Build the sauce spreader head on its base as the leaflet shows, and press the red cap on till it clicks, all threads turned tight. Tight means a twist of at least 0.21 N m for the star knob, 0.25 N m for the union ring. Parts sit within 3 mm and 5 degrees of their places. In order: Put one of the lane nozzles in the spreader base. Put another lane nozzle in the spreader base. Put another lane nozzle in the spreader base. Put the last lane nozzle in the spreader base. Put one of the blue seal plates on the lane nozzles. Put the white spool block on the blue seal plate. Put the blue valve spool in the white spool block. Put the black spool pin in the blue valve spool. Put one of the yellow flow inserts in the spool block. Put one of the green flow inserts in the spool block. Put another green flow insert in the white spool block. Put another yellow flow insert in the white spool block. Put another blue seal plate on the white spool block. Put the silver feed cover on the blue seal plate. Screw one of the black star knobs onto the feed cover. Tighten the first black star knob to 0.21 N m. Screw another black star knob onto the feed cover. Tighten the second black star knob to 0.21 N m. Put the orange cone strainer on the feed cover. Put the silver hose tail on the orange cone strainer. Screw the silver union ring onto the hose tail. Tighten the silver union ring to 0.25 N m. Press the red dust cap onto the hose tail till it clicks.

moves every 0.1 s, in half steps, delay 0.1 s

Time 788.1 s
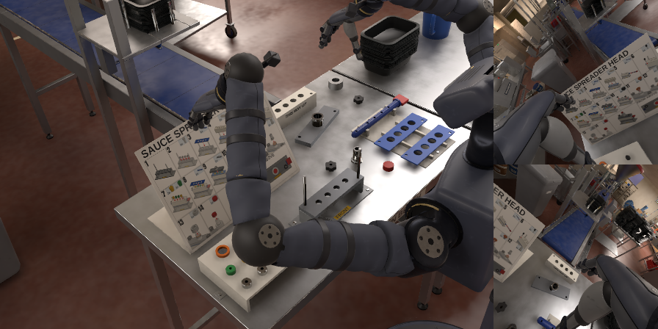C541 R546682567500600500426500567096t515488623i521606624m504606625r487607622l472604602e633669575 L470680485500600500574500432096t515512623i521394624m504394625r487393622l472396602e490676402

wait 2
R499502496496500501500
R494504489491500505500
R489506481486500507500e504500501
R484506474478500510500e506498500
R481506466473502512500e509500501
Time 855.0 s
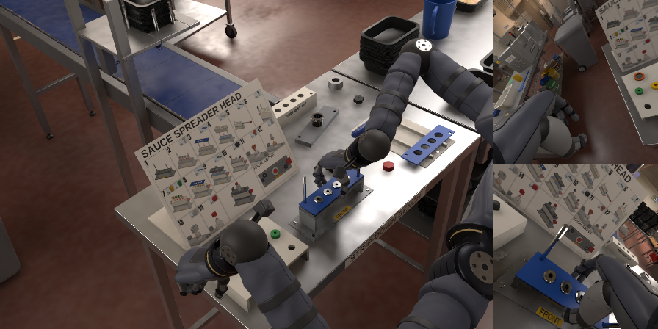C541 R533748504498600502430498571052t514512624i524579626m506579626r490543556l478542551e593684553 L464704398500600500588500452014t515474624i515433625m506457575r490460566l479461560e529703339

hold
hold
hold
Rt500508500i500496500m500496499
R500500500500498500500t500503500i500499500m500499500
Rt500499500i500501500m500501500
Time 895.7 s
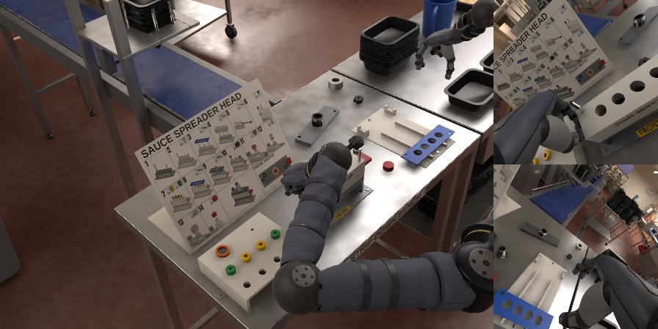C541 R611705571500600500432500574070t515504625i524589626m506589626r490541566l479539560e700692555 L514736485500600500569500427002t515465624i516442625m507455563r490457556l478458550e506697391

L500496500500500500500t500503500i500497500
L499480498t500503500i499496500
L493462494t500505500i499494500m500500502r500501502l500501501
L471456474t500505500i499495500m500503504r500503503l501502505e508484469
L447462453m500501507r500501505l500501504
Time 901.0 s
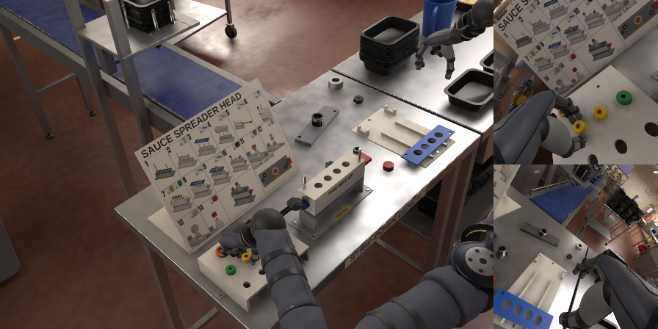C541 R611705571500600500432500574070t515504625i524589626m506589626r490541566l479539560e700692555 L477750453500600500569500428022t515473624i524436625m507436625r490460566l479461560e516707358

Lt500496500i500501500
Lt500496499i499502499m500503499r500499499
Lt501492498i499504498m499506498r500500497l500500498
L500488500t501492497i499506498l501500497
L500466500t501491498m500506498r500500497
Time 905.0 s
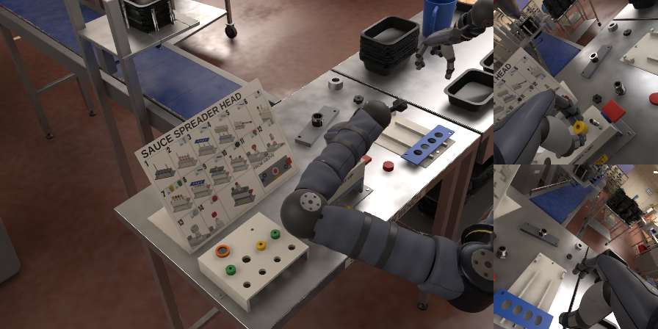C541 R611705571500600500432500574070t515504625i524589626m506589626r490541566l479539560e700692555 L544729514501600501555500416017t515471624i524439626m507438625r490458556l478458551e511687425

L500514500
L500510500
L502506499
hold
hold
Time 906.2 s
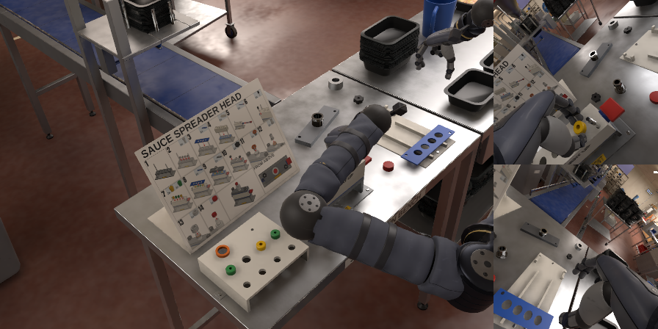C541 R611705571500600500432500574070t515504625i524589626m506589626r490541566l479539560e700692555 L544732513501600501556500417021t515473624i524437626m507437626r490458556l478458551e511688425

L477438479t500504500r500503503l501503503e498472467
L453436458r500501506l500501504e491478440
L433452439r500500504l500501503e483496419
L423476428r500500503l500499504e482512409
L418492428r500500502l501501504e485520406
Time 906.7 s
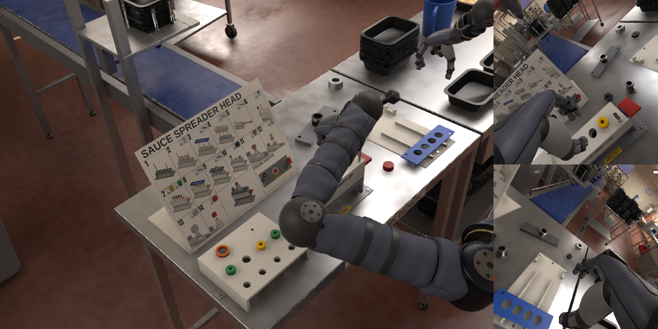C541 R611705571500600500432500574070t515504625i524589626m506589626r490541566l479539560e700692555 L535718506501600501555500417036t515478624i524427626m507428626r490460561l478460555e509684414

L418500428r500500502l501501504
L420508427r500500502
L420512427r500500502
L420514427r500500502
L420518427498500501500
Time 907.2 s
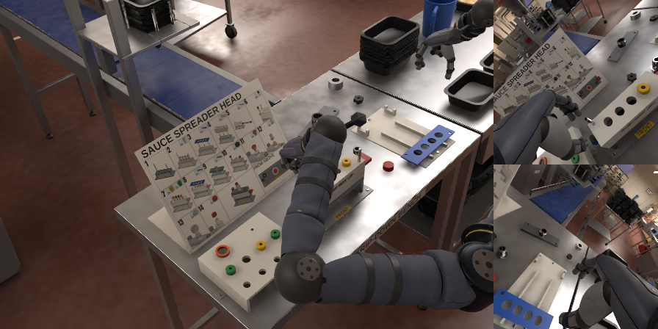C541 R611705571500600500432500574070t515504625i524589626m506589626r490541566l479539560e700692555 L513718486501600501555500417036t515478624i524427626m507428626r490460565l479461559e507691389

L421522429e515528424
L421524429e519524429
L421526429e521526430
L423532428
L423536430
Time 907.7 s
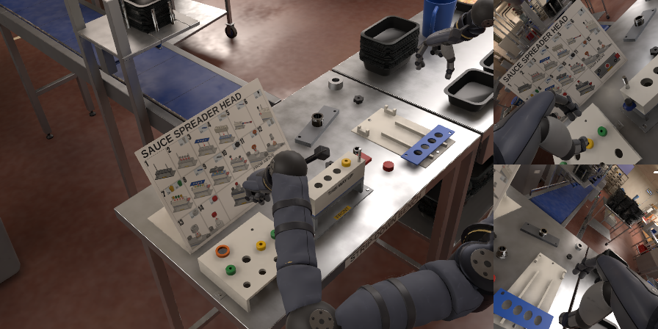C541 R611705571500600500432500574070t515504625i524589626m506589626r490541566l479539560e700692555 L492724466501600500555500417036t515478624i524427626m507428626r490460566l479461560e511699369

L424540432499500503500
L428546437
L436552440
L452552456
L471546472
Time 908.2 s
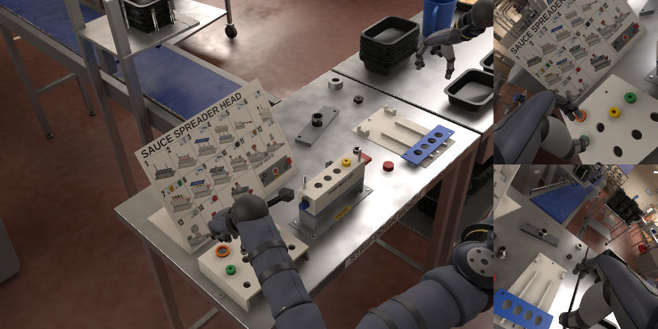C541 R611705571500600500432500574070t515504625i524589626m506589626r490541566l479539560e700692555 L472736449500600500555500417036t515478624i524427626m507428626r490460566l479461560e516706357

L487528488
hold
hold
hold
hold
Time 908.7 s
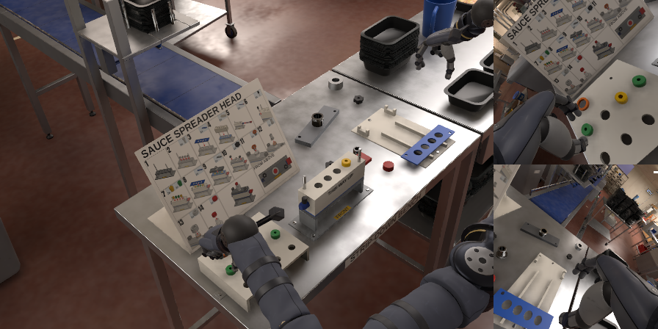C541 R611705571500600500432500574070t515504625i524589626m506589626r490541566l479539560e700692555 L468742445500600500555500417036t515478624i524427626m507428626r490460566l479461560e518707355

hold
L500508500
L500516500
L500526500
L499528498
L499526498
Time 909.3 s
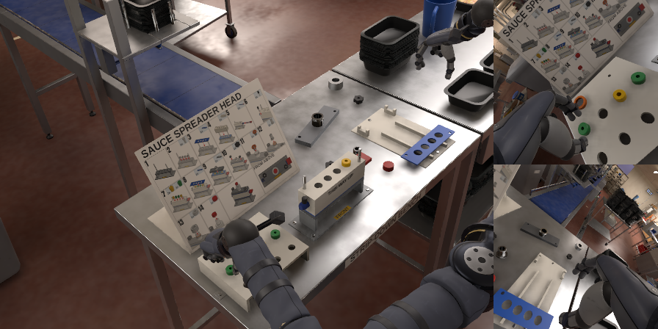C541 R611705571500600500432500574070t515504625i524589626m506589626r490541566l479539560e700692555 L468746445500600499555500417036t515478624i524427626m507428626r490460566l479461560e518708355

L500520500
L502512499
hold
L500500500
hold
Lt500496501i500505500m500505500
Li500506500m500506500
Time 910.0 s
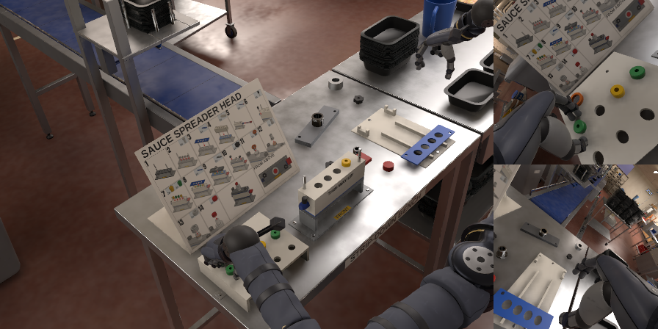C541 R611705571500600500432500574070t515504625i524589626m506589626r490541566l479539560e700692555 L468750445500600500555500417036t515478624i524427626m507428626r490460566l479461560e518709355

Lt500495500i500506500m500506500
Lt500493500i500506500m500506500
Li500506500m500506500
Lt500495500i500507500m500506500
Lt500499499i500507499m500501499
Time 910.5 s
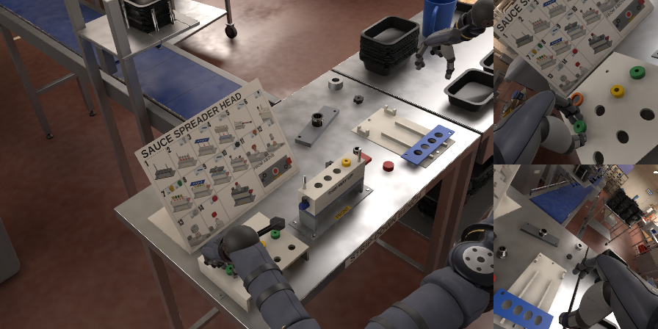C541 R611705571500600500432500574070t515504625i524589626m506589626r490541566l479539560e700692555 L468750445500600500555500417020t515471625i524436626m507437626r490460566l479461560e518709355

Lt501493498i499503499m499503498
Lt501487496i499504498m499505497r500500498l500500498
Lt502484496i498505498m500506498r500500497l501500497
L502496499i499506498m500506498r500500497
L500476500t501486496i499507498r500500497l501499497
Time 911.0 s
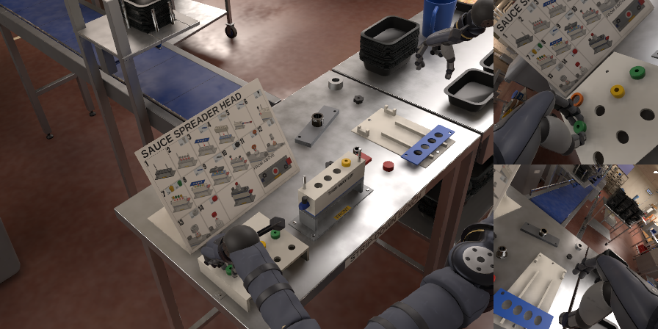C541 R611705571500600500432500574070t515504625i524589626m506589626r490541566l479539560e700692555 L468750445500600500555500417017t515470624i524438626m506438625r490460565l479461559e518709355

L503450501r500500497
L515428512m500507497r500500497l500500498
L529416526i498508497r500500497l500500498e490478519
L546420545t501486496l500500498e484474527
L561432556r500499498l500499498e482476532
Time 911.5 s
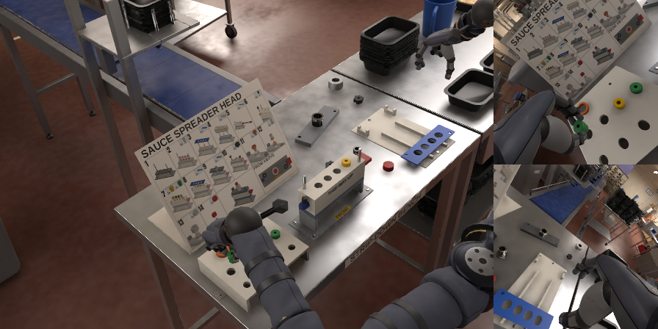C541 R611705571500600500432500574070t515504625i524589626m506589626r490541566l479539560e700691555 L471736447500600500555500417016t515469624i524438626m507438625r490460560l479460554e517706357

L569446562t502485496r500499498l500499498e480476539
L573454565
L575462566
L576466568r499499499l500499499
L577472570
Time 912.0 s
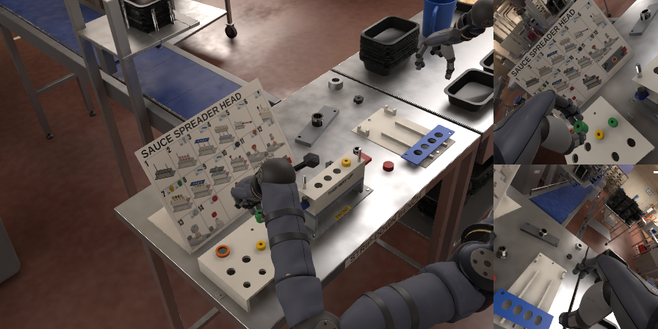C541 R611705571500600500432500574070t515504625i524589626m506589626r490541566l479539560e700692555 L489721464500600500555500417016t515469625i524438625m507438625r491459557l479459552e511699368

L577474572e484468566
L579478571r500498499e488462572
L581484570e491464574
L581490570e495468579
L579494571e499470584
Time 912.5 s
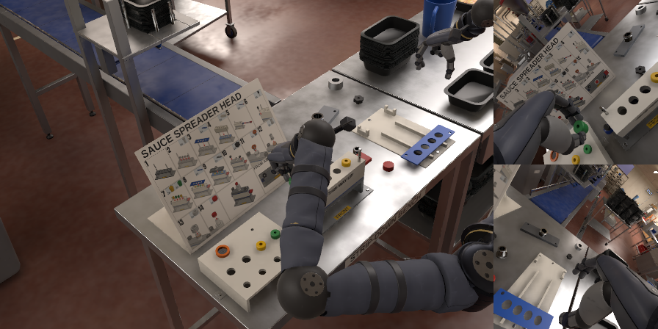C541 R611705571500600500432500574070t515504625i524589626m506589626r490541566l479539560e700691555 L510715483500600500555500417016t515469625i524438625m507438625r490457556l478458551e507690387

L579500571e504472586
L579510571502502499500e508476586
L575528566
L566542557
L541550536
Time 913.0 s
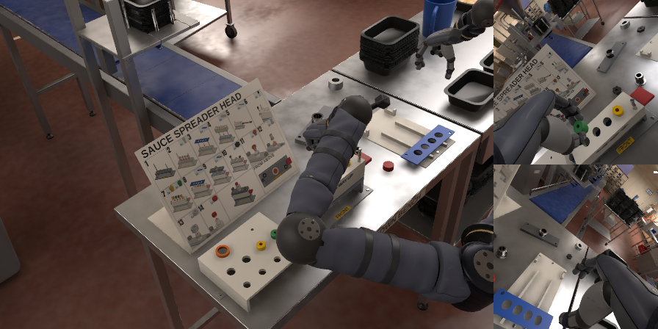C541 R611705571500600500432500574070t515504625i524589626m506589626r490541566l479539560e700692555 L532717502500600500555500416016t515469625i524438625m507438625r490457556l478458551e509684410

L516546515
L503532503
L502514499
L502504499
hold
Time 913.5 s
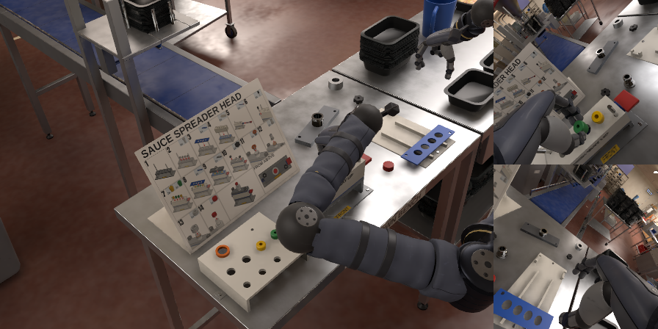C541 R610705571500600500432500574070t515504625i524589626m506589626r490541566l479539560e700692555 L537727507500600500555500416016t515469625i524438625m507438625r490457556l478458551e509687417

hold
hold
hold
hold
L498504501497500499500
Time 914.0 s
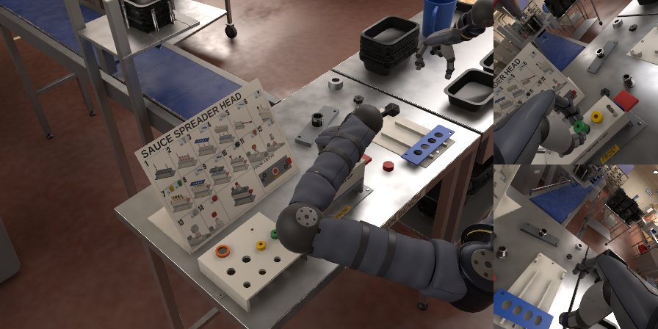C541 R611705571500600500432500574070t515504625i524589626m506589626r490541566l479539560e700692555 L537727507500600500555500416016t515469625i524438625m507438625r490457556l478458551e509687417

L498506501
L500506500
L500506500
L500506500
L500506500
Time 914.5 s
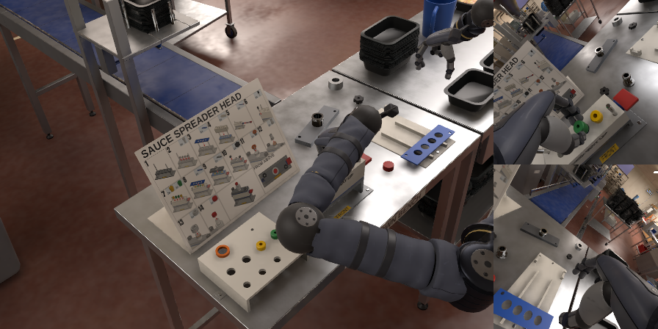C541 R611705571500600500432500574070t515504625i524589626m506589626r490541566l479539560e700692555 L537728507501600499555499416016t515469625i524438625m507438625r490457556l478458551e509688417

L500508500
L499512498
L499514498
L500512500
L500508500
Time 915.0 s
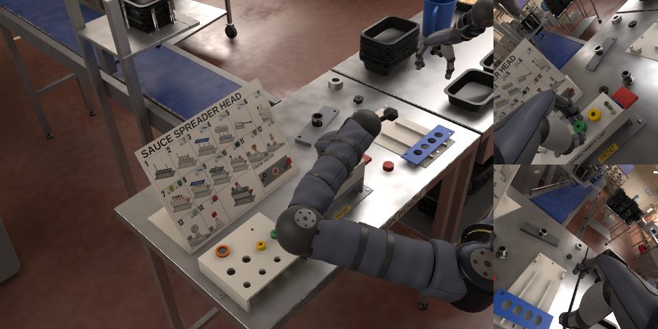C541 R611705571500600500432500574070t515504625i524589626m506589626r490541566l479539560e700692555 L537731507501600499555499416016t515469625i524438625m507438625r490457556l478458551e508689417

hold
hold
L500500500499498498500t501488497i499506499m499505499
Lt500496499i500502499m500502499
Lt500501500i500499500m500499500
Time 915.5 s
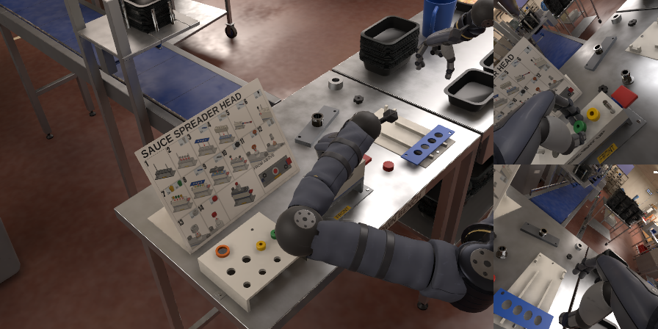C541 R611705571500600500432500574070t515504625i524589626m506589626r490541566l479539560e700692555 L537732507501600499555499416017t515470625i524438625m506438625r490457556l478458551e508690417

L499496498t500502500i500498500m500498500
L499478496t500503500i500497500m500497500
L493458492t500504500i500496500m500496500e503476486
L469448473t500507500i500492500m500492500r500502504l500502504
L445448454501500502500l500501503
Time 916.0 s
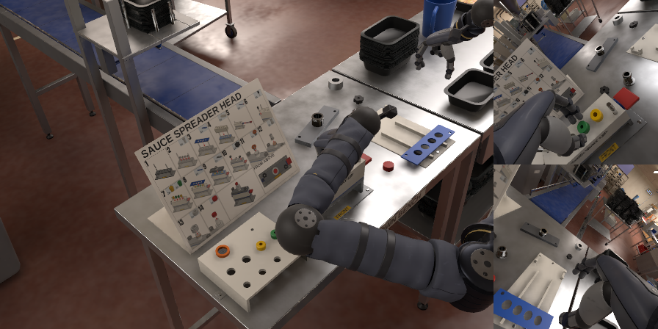C541 R611705571500600500432500574070t515504625i524589626m506589626r490541566l479539560e700692555 L536728506501600499555498417024t515473625i524434625m506434625r490457556l478458551e508688416

L431460438r500502507l501502506
L424472432
L422484433r500500504l500500503e496516414
L423494434500500500500r500500502l500500502e501520415
L423506434r500500502l500500502e504526418
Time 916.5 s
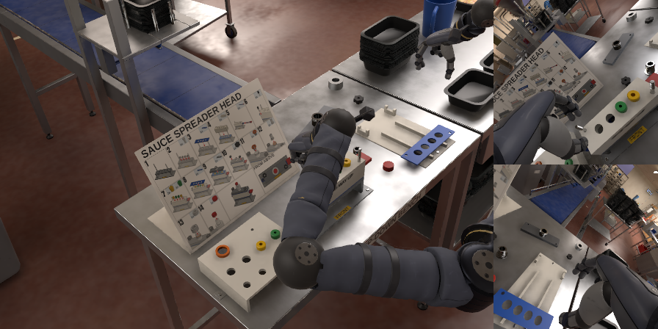C541 R611705571500600500432500574070t515504625i524589626m506589626r490541566l479539560e700692555 L518718491501600499555499417036t515479625i524428626m506428625r490460564l479461557e507689396

L423518434r500500502
L428536437501500502500
L437554444
L456574461
L472584476
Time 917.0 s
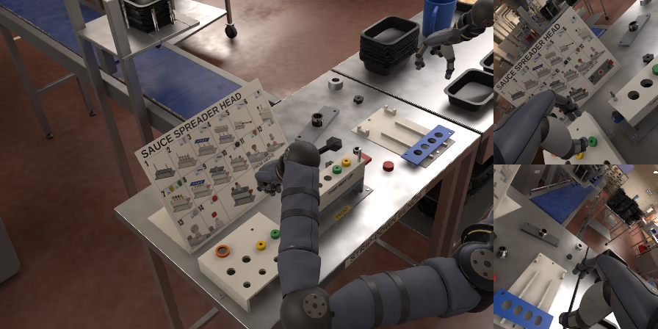C541 R611705571500600500432500574070t515504625i524589626m506589626r490541566l479539560e700692555 L499725474500600500555500417036t515479625i524428626m506428625r490460566l478461559e509698376

L488578490
L497558497
L500532500
hold
hold
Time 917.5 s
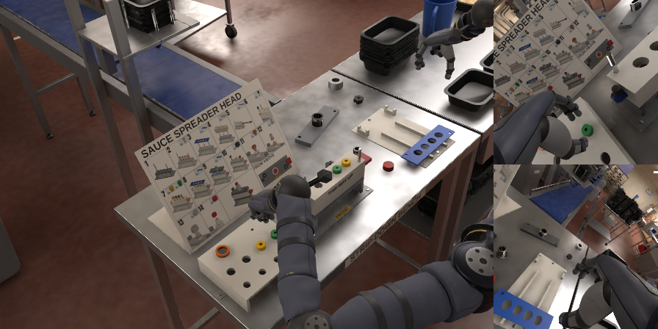C541 R611705571500600500432500574070t515504625i524589626m506589626r490541566l479539560e700692555 L495742471500600500555500417036t515479625i524428626m506428625r490460566l478461559e510705370

hold
L500508500
L499516498e501500497
L501524497e502498495
L502526499
L500526500
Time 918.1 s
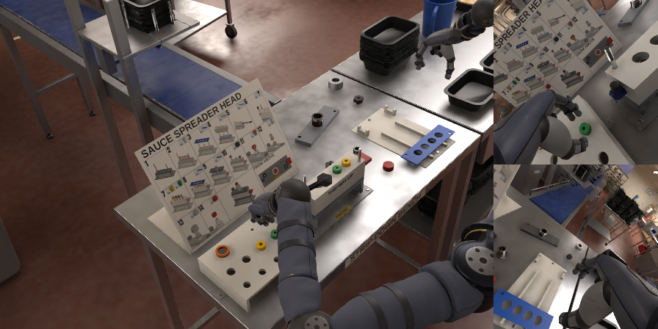C541 R611705571500600500432500574070t515504625i524589626m506589626r490541566l479539560e700691555 L495745471500600500555500417036t515479625i524428626m506428625r490460566l478461559e510705370

L498520501
L500512500
hold
hold
Lt501495500i500505500m500505500
